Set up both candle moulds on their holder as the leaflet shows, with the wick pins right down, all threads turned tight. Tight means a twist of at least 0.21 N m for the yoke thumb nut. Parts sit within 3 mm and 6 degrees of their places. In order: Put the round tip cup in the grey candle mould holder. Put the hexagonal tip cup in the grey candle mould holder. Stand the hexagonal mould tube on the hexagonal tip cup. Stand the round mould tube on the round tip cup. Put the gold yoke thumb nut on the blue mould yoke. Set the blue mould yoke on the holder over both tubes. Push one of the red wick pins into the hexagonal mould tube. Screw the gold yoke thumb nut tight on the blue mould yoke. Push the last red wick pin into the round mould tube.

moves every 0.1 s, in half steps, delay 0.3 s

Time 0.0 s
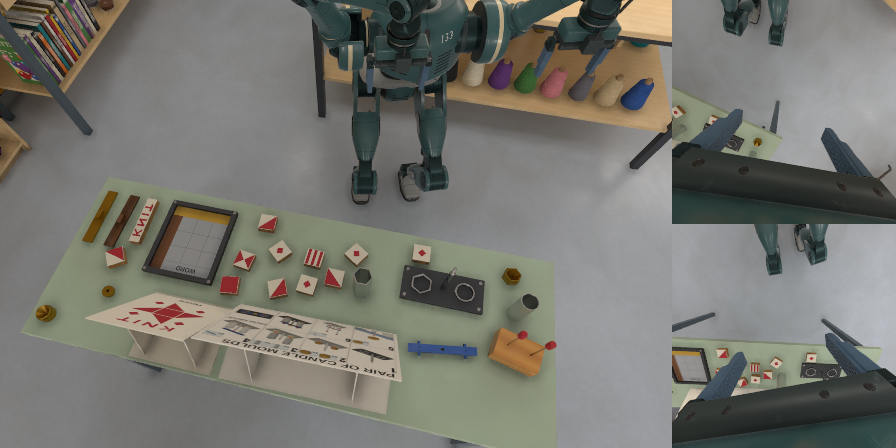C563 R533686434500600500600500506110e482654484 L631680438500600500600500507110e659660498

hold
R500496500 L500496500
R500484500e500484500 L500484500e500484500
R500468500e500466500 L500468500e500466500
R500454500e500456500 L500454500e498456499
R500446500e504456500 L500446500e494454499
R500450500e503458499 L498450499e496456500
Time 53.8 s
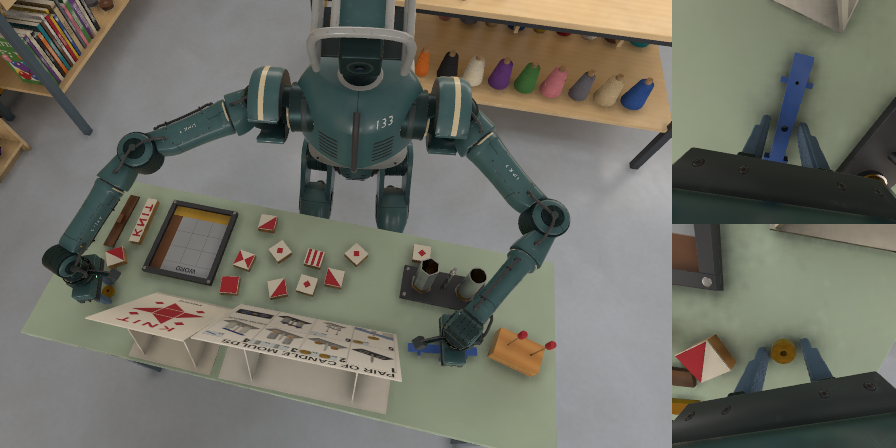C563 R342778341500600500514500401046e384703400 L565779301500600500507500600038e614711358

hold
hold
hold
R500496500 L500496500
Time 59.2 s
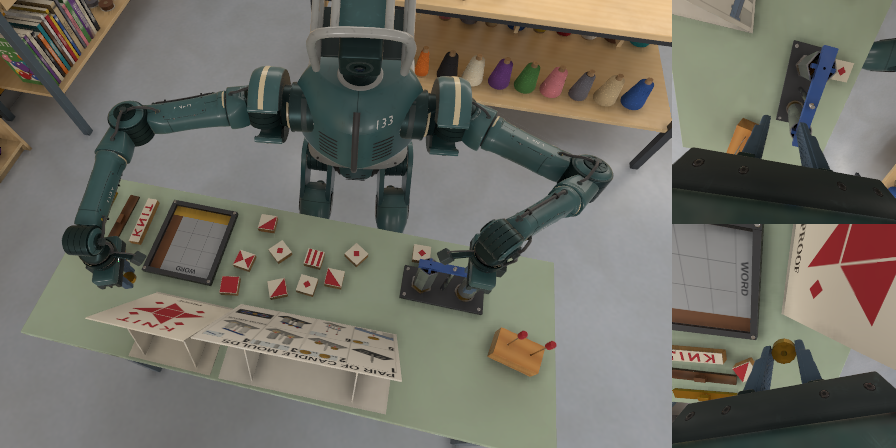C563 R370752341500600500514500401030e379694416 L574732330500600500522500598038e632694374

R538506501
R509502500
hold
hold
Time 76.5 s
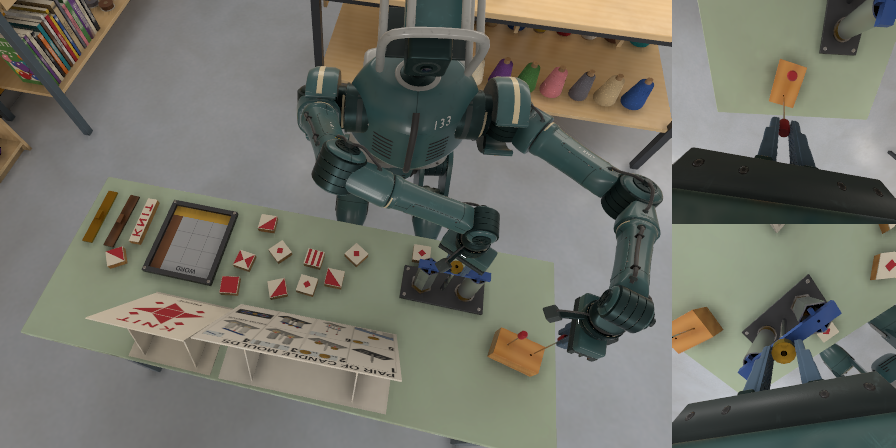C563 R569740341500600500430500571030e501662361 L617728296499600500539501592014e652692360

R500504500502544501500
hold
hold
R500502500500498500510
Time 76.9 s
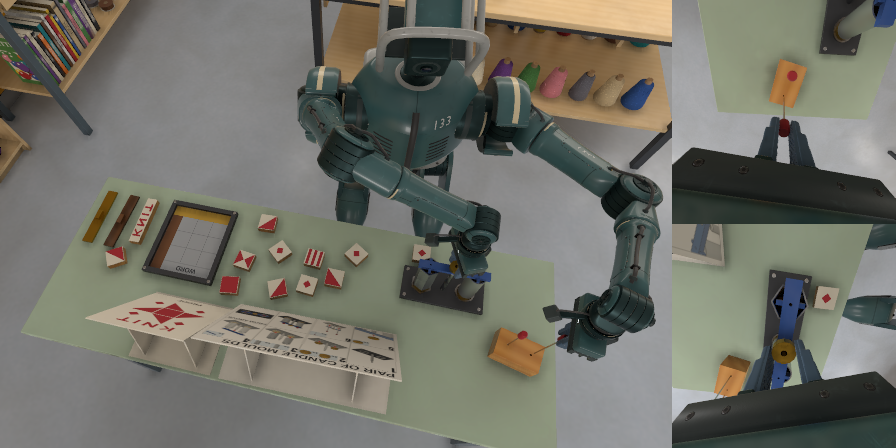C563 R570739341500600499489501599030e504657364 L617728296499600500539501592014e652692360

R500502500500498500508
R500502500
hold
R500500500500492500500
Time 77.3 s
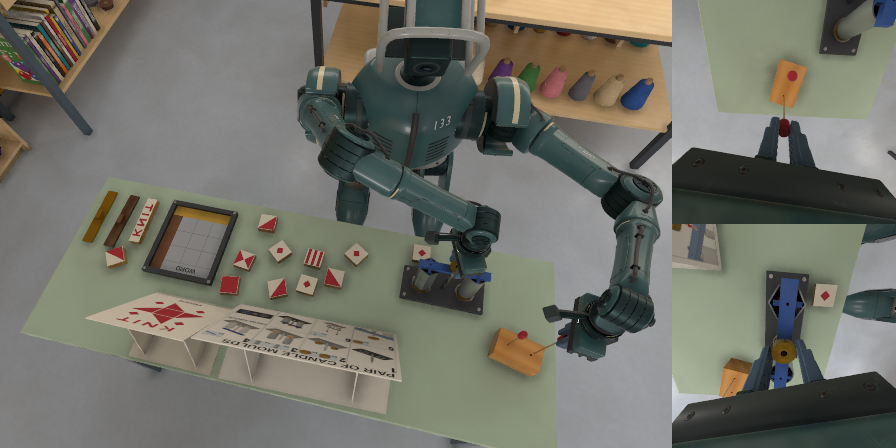C563 R570740341500600499492501600037e504657364 L617728296499600500539501592014e652692360

R500500500500454500500
R500500500500414500500
R500500500500396500500
R500500500500392500500
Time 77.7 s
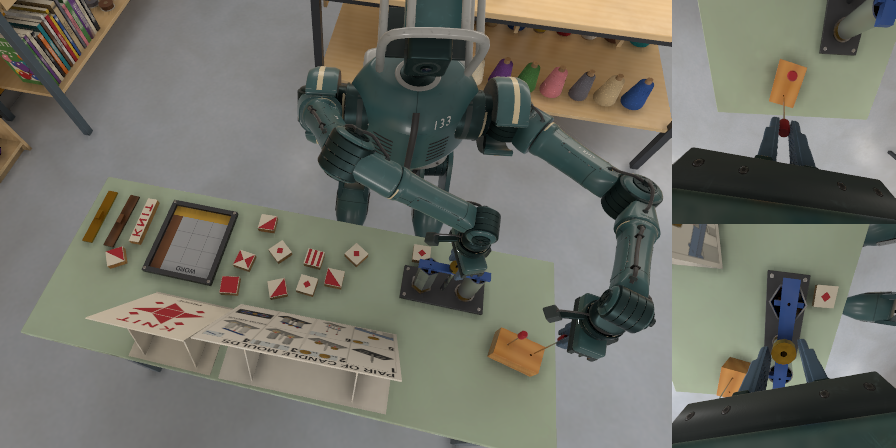C563 R570740341500600500485500599038e504657364 L617728296499600500539501592014e652692360

R500500500500390500500
R500498500500390500500
R500500500500390500500
R500500500500390500500
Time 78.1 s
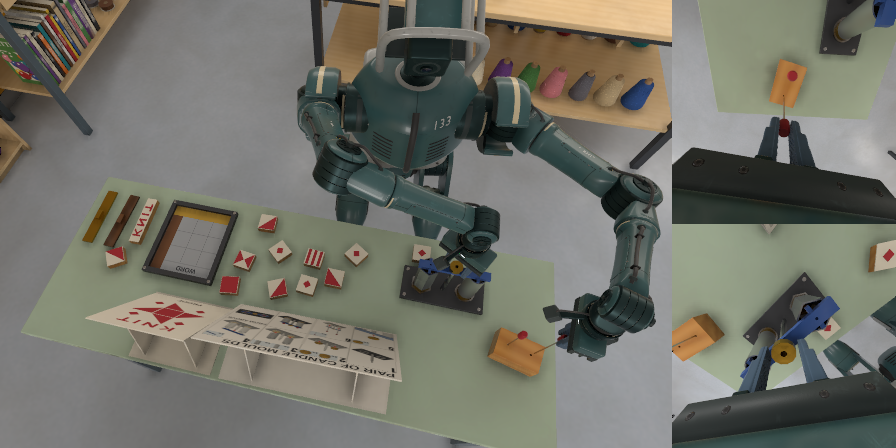C563 R570740341500600500421500562038e501662361 L617728296499600500539501592014e652692360

R500500500500392500500
R500500500500392500500
R500500500501390498500
R500500500501390498500
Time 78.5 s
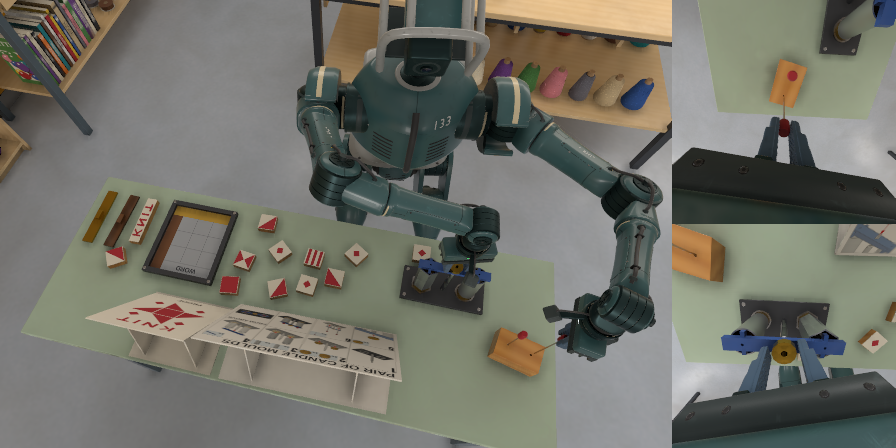C563 R569740341500600500401499486038e499668358 L617728296499600500539501592014e652692360

R500500500500390500500
R500500500500390500500e500512496
R501500498500390500500
R500500500500390500500
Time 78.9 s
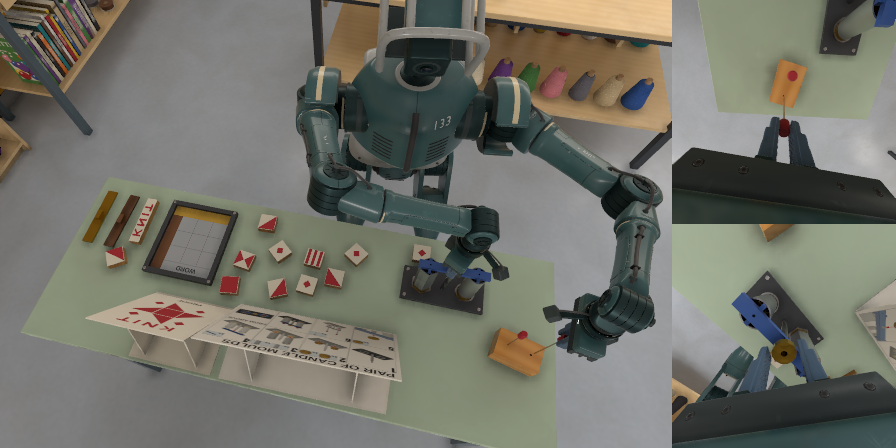C563 R569740341500600500441500419038e497673356 L617728296499600500539501592014e652692360

R500500500500390500500
R500500500500392500500
R500502500500392500500
R500500500500390500500
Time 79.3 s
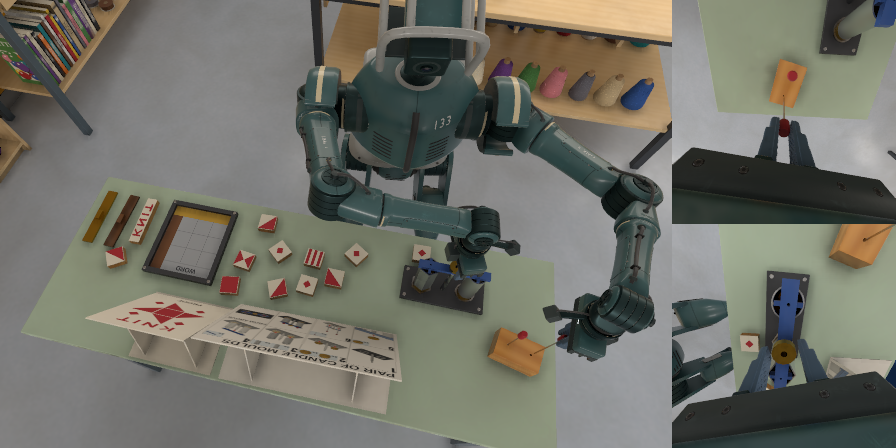C563 R569740341499600500528500404038e497677355 L617728296499600500539501592014e652691360

R500500500500390500500
R500500500500390500500
R500500500500390500500
R500500500500390500500
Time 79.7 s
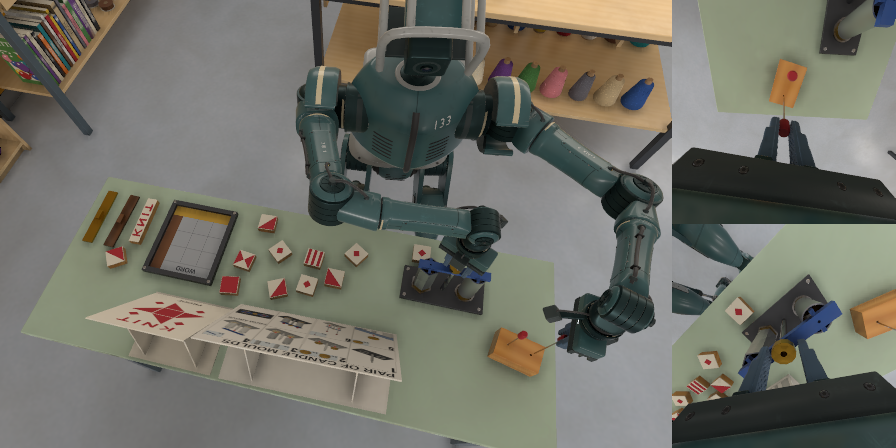C563 R570740341499600500583501445038e496680354 L617728296499600500539501592014e652691360

R500500500500392500500
R500500500500398500500
R500500500502434501500
hold
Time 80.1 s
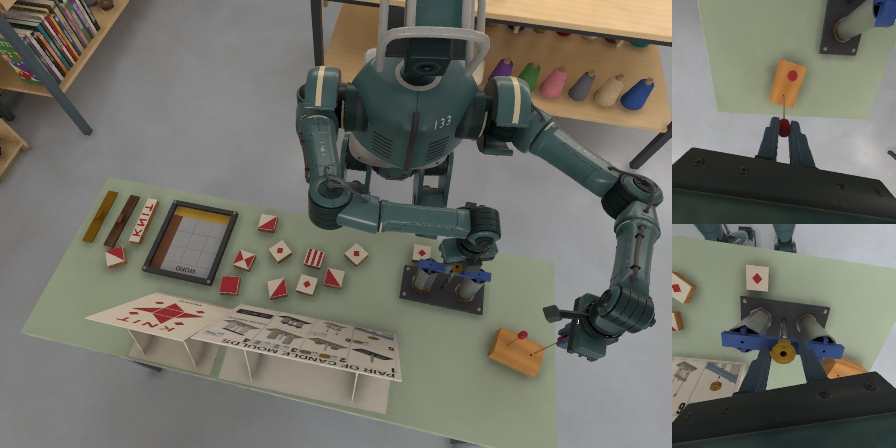C563 R570740341499600500598501522038e496683354 L617728296499600500539501592014e652691360

R500500500500496500500
hold
R500500500500500500462
hold
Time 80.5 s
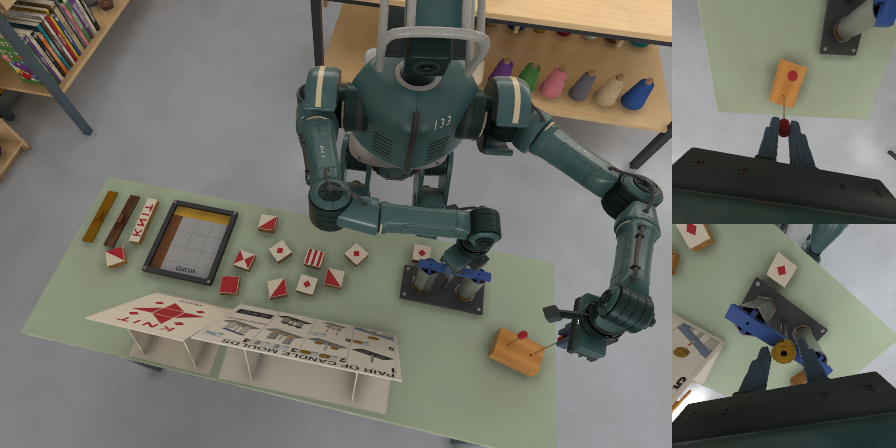C563 R570740341499600500582501558038e496684353 L617728296499600500539501592014e652691360

hold
hold
R500500500500526500500
R500500500500568500500
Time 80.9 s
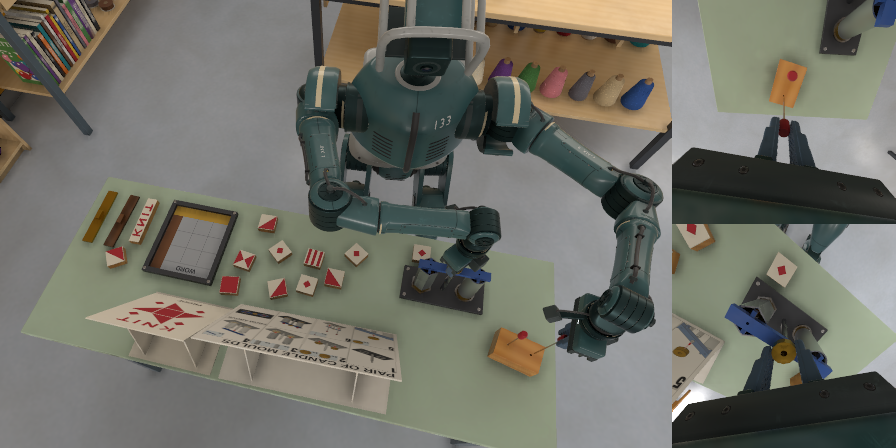C563 R569740341499600500582501558030e496684353 L617728296499600500539501592014e652691360

R500500500500598500500e501484503
R500500500500608500500
R500500500500610500500
R500500500500610500500
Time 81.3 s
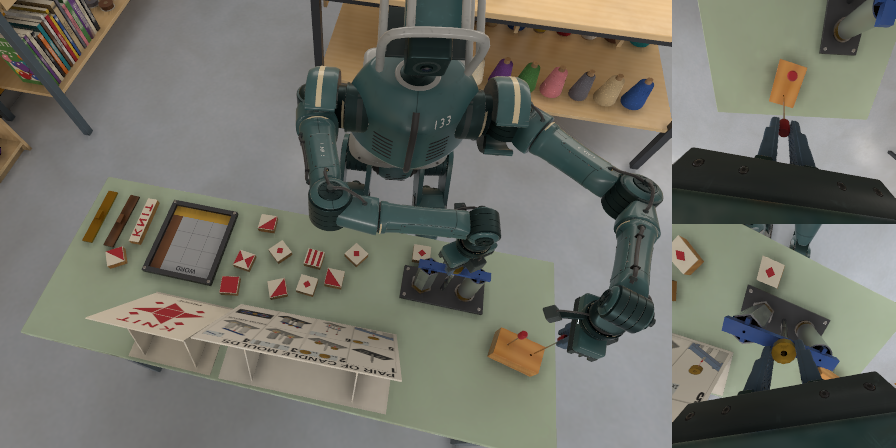C563 R569740341499600500596501529030e496684353 L617728296499600500539501592014e652691360

R500500500500610500500
R502500501500610500500
R502500501500610500500
R502500501500610500500
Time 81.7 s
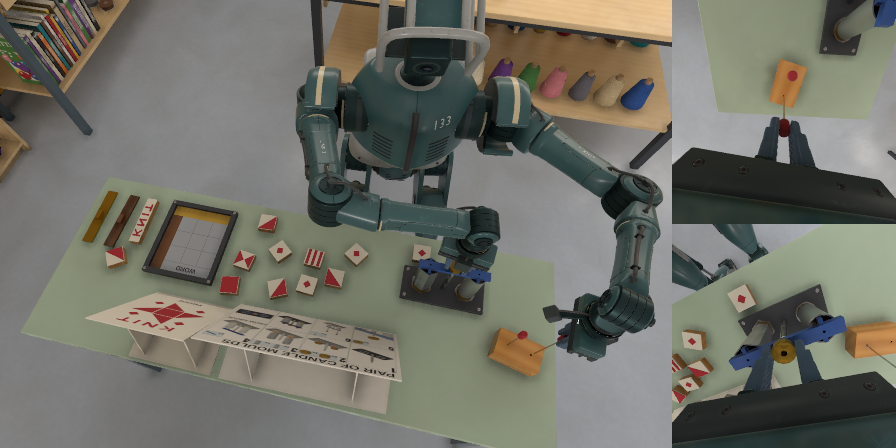C563 R569740341500600500588500452030e496681354 L617728296499600500539501592014e652692360

R502500501500610500500
R502500501500610500500
R502500501502610501500e508478507
R502500501502608501500
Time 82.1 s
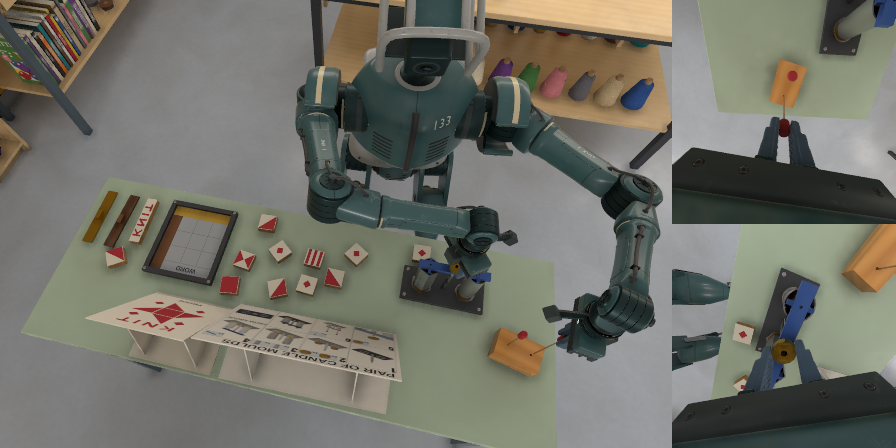C563 R569740341500600500526500403030e496678355 L616728296499600500539501592014e652692360

R502500501500610500500 L500500500
R501500498500610500500
R501500498500610500500
R501502498500610500500
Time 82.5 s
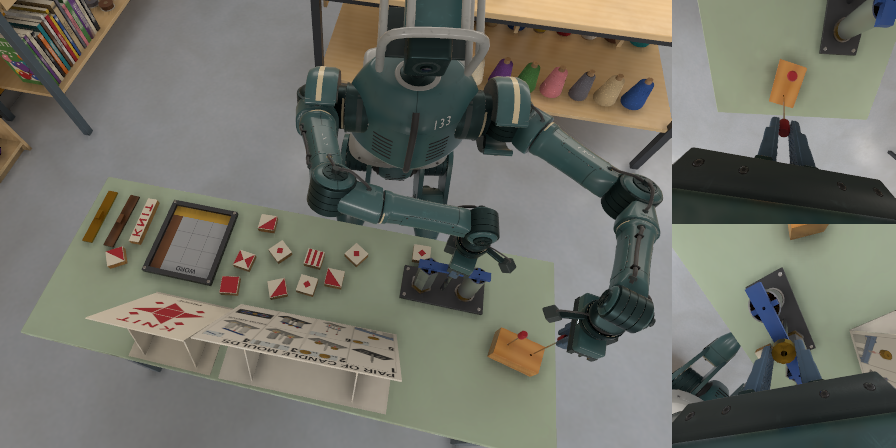C563 R569740341500600500448500414030e497674356 L616728296499600500539501592014e652692360

R501502498500610500500
R501502498500610500500
R500502500500610500500
R500502500500610500500
